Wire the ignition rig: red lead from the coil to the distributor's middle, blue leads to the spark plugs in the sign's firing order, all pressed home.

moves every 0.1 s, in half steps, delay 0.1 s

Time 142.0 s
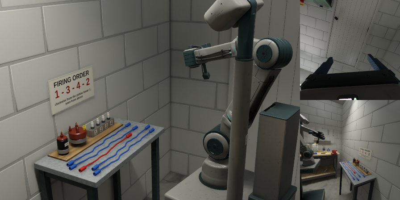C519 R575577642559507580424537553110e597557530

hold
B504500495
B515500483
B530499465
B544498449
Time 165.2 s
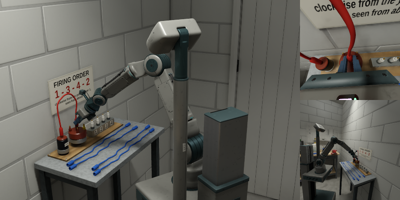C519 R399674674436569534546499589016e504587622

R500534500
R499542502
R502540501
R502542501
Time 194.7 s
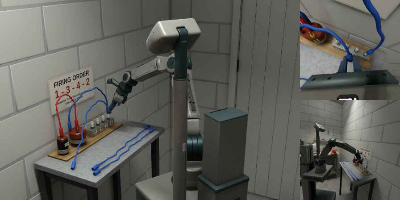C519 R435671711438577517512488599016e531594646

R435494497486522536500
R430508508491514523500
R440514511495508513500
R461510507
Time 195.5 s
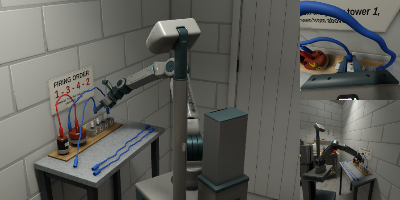C519 R419672713426564519526500597016e528601654

hold
hold
hold
hold
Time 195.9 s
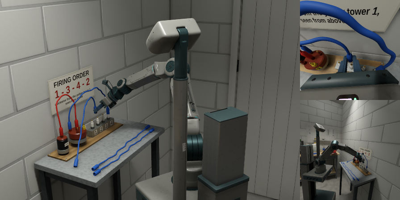C519 R419672713426564519525500597016e528601654

hold
hold
hold
hold
R506504497502500501500
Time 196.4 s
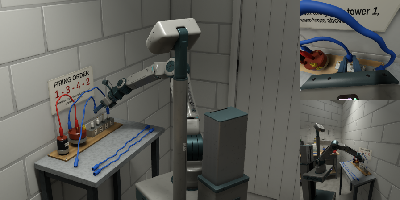C519 R419672713426564519525500597016e528601654

R513510498
R513512498501500503500
R507514500
R504516498
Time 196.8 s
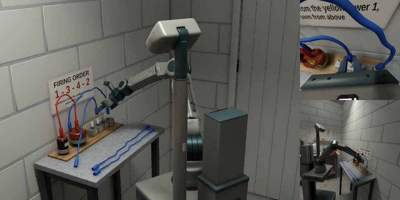C519 R421674712425563520525500597016e531602656

R502514501
R500514500
R500516500
R501518498
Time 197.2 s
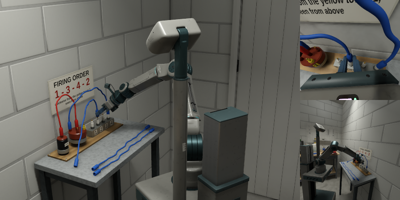C519 R421678712425563520525500597016e531604657

R500518500
R500518500
R500520500
R500528500
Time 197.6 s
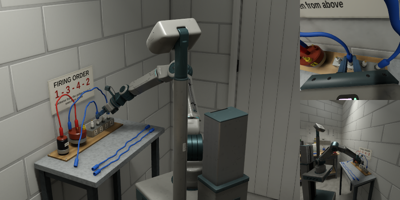C519 R421680712425562520526499597016e532605659

R500532500
R500540500
R500544500
R500540500
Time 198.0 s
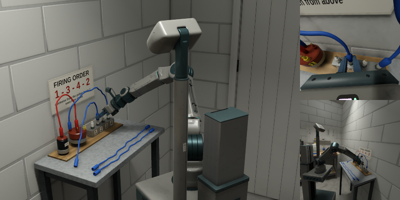C519 R421682712423561521526499597016e533607661

R500538500
R500528500
R500514500
R500504500
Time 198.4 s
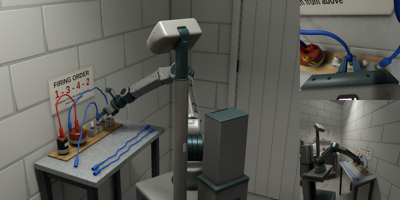C519 R421682712423561521526499597016e533607660

R500496500
R500494500
hold
hold
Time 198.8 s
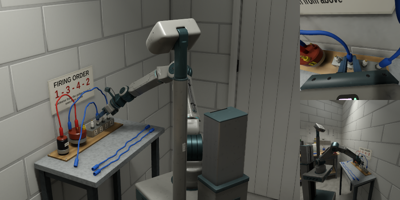C519 R421682712425563520525500597016e531606659

R500498500
hold
hold
hold
R500500500500500500500
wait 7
R500500500500500500510
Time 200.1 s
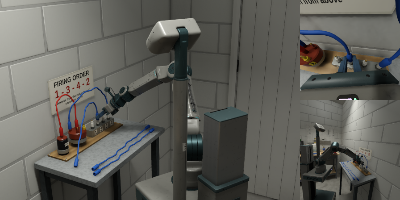C519 R421682712425563520525500597016e531606659

R500500500500500500509
hold
hold
R503500499
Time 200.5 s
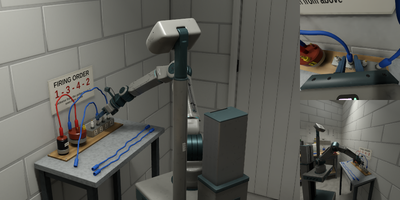C519 R421682712425563520525500597025e531606659

R516490496
R534478490
R553468473496504500500
R559468454490508497500
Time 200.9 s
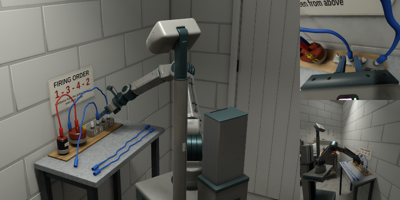C519 R428678710426564520527501596025e537601655

R533484420477518489500
R499506391464526482500
R476516375459532479500
R474516374457534478500
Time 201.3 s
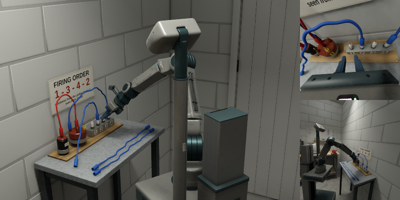C519 R430678688436575516544519588025e528588637

R474516374457534478500
R471516375458534478500
R470516372456534477500
R470516372456534479500
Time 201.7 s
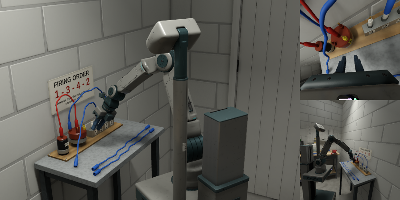C519 R423681660451587504568536564025e514583620

R469514373458532480500
R470514376459532479500
R474512390463528481500
R479508409470524485500
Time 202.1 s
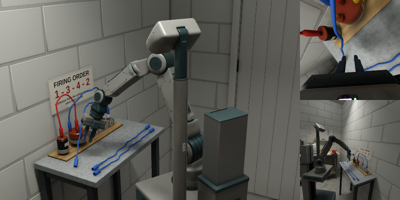C519 R416684634462591486585540534025e506584615

R487506435478518490500
R489504455485512494500
R492502477490506497500
hold
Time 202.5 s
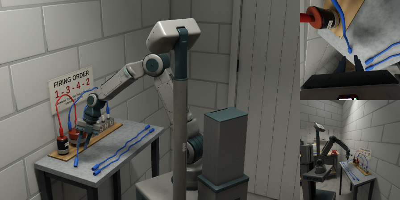C519 R413685624465591479590539520025e503584614

hold
hold
hold
R495522493500498500500
R487546483502494501500
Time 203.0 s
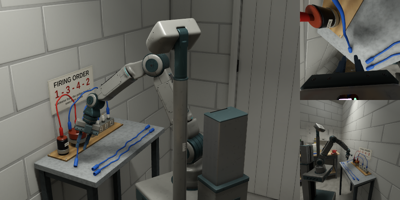C519 R413685624465591478590539520025e502585614

R479564481502494501500
R480564483502494501500
R481554493
R483538502
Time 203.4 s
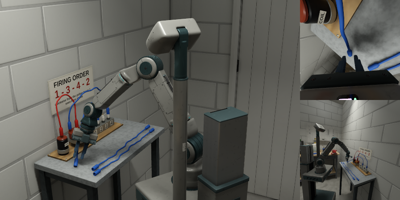C519 R408699620466591477589539525025e494591619

R491520504
hold
hold
hold
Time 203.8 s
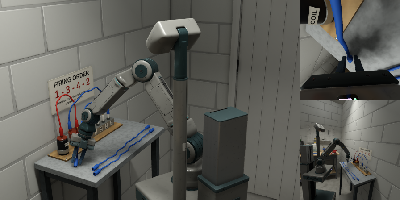C519 R407703620466591478589539525025e492592620

hold
R500500500500500500475
hold
hold
hold
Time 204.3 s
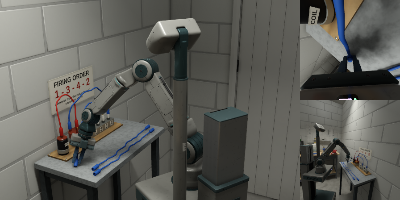C519 R407703620466591478589539525017e492592620

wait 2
R500486500502496501500
R500462504505492503500
R501442519511482509500
R500430539518470513500
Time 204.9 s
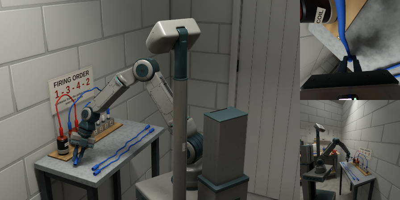C519 R406697621465591479587540530017e495590618

R500428564524460519500
R499434581527454521500
R500440592528450523500
R499440594530450524500
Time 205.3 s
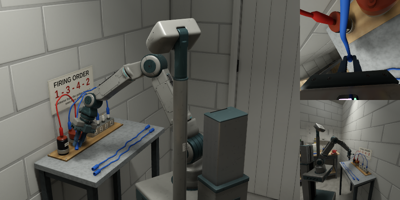C519 R407682636459590484567541562017e504587621

R500444595530450524500
R499450597531450523500
R499460601531450523500
R500468604532450525500
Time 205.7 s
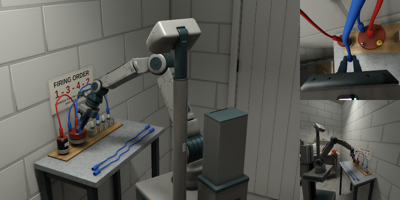C519 R407671657450586488531531590017e511588630

R501474605532450525500
R500478604530450524500
R482486582527456521500
R455500550520468517500
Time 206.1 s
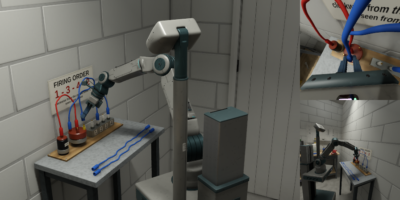C519 R408665679441579487492510599017e514596645

R443510518513480510500
R452514500506490506500
R471508495503496502500
hold
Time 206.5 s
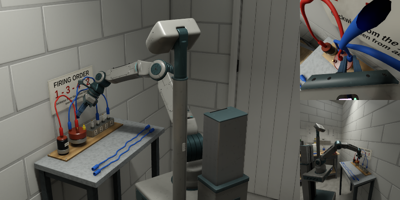C519 R398667683438577485478501597017e508603650

hold
hold
R500500500
hold
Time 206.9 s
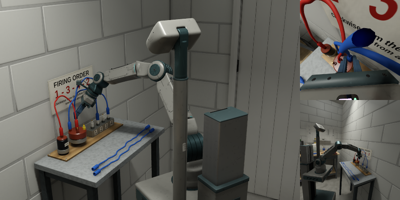C519 R397667683438577486478500597017e508603650

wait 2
R499510497505500507500
R500518496507500511500
R502518497504500509500
R502516501
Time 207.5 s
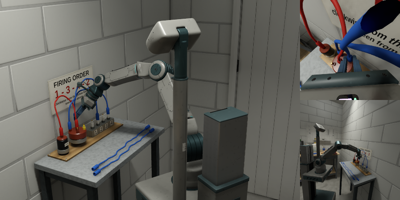C519 R397670682434574488478496597017e510603651

R500516500
R500516500
R500518500
R500518500
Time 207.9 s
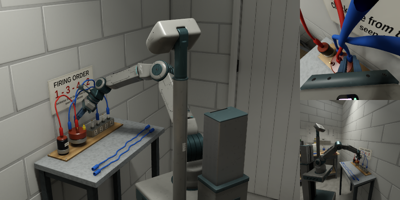C519 R397673682433573488478496597017e510604652

R501518498
R499524497
R499526497
R499532497
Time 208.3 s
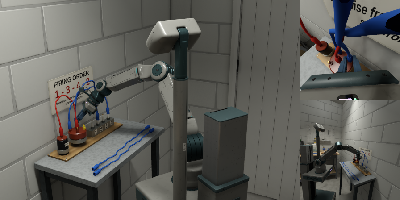C519 R397675683432573489478495597017e511605653

R499540497
R501540498
R501542498
R499540497
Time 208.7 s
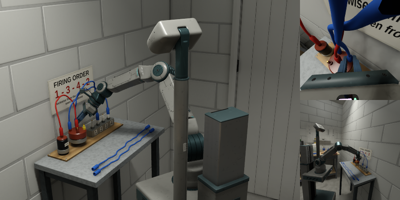C519 R397677683431571489478494597017e511606654

R499528497
R499516497
R499506497
R499498497
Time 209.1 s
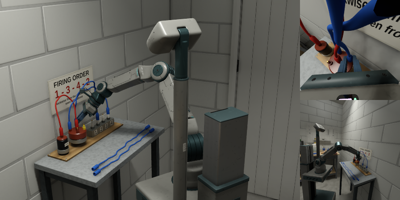C519 R397677683432572489478495597016e511605653

R499496497
hold
hold
R501496498500500500510
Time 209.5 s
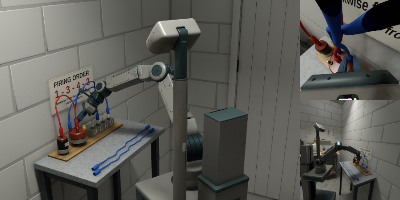C519 R397677683433574488478495597016e510605653

R501496498500500500508
hold
hold
R510496503
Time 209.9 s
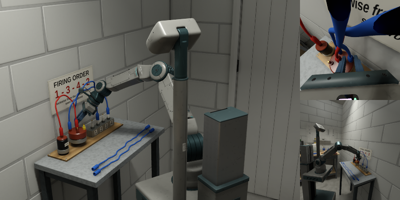C519 R397676682433574488478495597024e510605653

R526486506
R550478510501498498500
R572474516505496496500
R590482525513490486500
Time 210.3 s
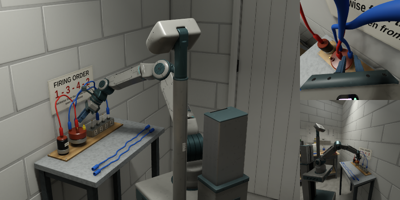C519 R405673684434574488477495597024e518600651

R604504533522482471500
R607524539529478459500
R603532541532476456500
R601532540533474455500
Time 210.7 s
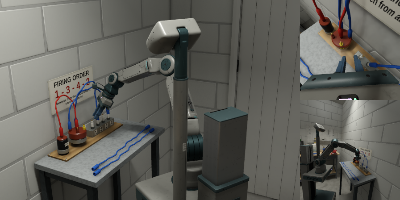C519 R427674691454589495463486592024e521594645

R600532542533474455500
R599532544535472456500
R599530544536472454500
R599528544534474453500
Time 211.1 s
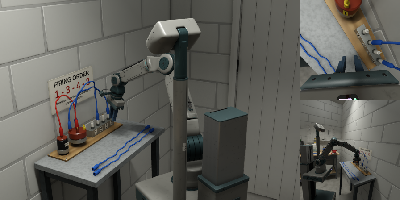C519 R449681699485598512440481578024e519591639

R598526546533474455500
R598524546535474456500
R597522545535474456500e491492483
R585520540533476459500
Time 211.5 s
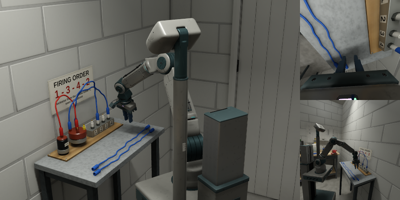C519 R470686708513592536421488560024e517589635

R571516537527480465500
R554512527521484473500
R538508518516490481500
R523504511509494489500
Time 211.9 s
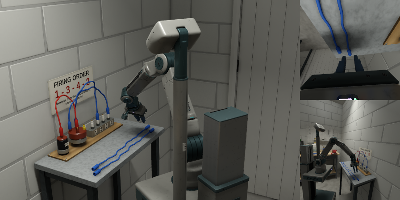C519 R485690715528580554412498548024e515589633

hold
hold
R500500500
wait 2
R506518517500500500503
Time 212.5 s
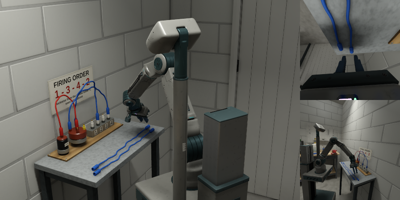C519 R487690716529577556411500546024e515589633

R509536536
R512550546500498500500
R513552545
R511546532
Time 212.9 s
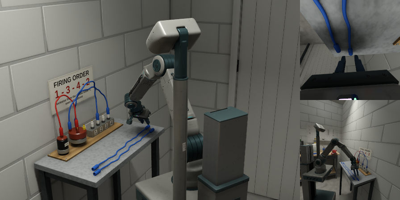C519 R489698723529577556411500545027e513595642

R508536518
R502518508
hold
R502500501
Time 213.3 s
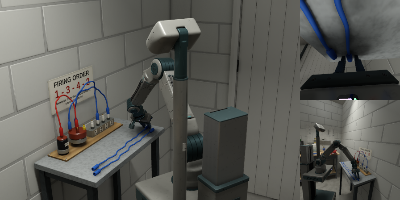C519 R490704727529577557411500545027e511597645

hold
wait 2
R501500498500500500473
hold
hold
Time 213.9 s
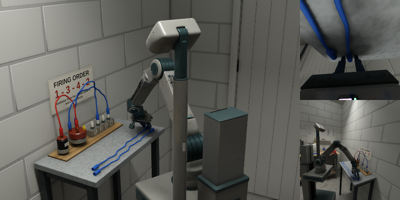C519 R491704727529577557411500545016e511597645

hold
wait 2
R498488499498502503500
R497466498497506510500
R490450497492514518500
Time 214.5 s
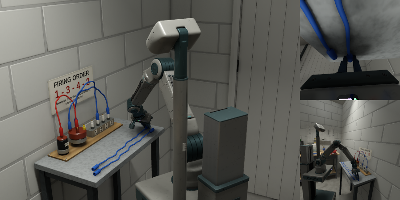C519 R490702727528578556411499546016e513596644

R476442493486520529500
R463446492482526538500
R450456490478530545500
R443464487477532547500
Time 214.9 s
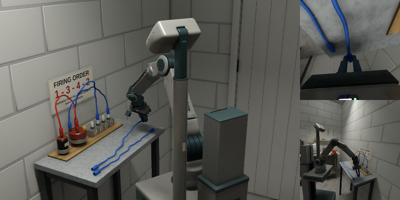C519 R485691726516588544422484561016e521592642

R440466488477534547500
R440466488477534547500
R441464491477532547500
R441464491477532547500
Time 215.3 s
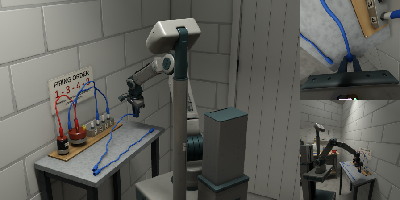C519 R472683723492596528448472581016e527593645

R439468490477534547500
R436472491477534547500
R433474491477532547500
R433476491477532547500
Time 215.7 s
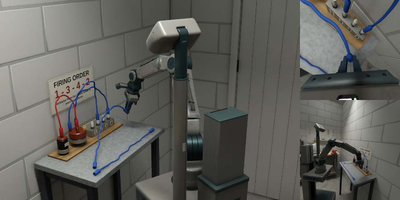C519 R458676722463591518480473594016e532595647

R432478493477534547500
R431478495478532545500
R429478496480532546500
R426488501481528540500
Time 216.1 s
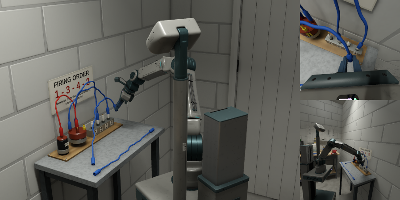C519 R443671721438576517511487599016e536597651

R423502509487520527500
R430510513493512517500
R448512509497506510500
R474508506
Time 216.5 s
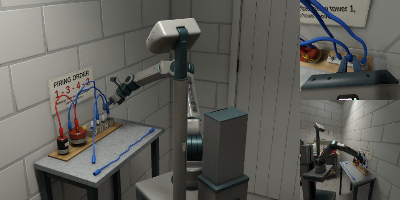C519 R427672723427565520526499597016e531604657

R489504503499502502500
hold
hold
hold
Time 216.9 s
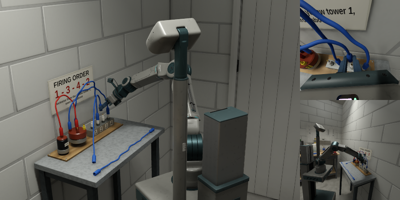C519 R425672723426564521527500596016e530604658

hold
hold
hold
hold
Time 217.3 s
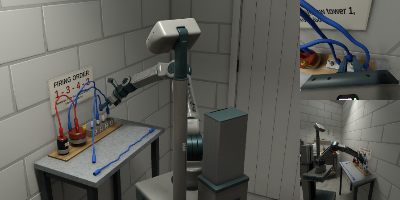C519 R425672723426564520527500596016e530604658

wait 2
R510510499502500504500
R517520498503500506500
R513520501
R504516500
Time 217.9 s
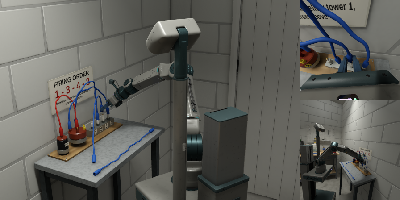C519 R427675723424562522527499596016e535606660

R498516499
R500516500
R500516500
R500518500
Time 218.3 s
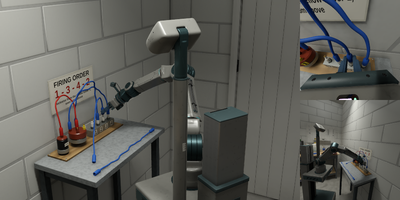C519 R427679723424562521527499596016e535608662

R500518500
R500522500
R500528500
R500534500
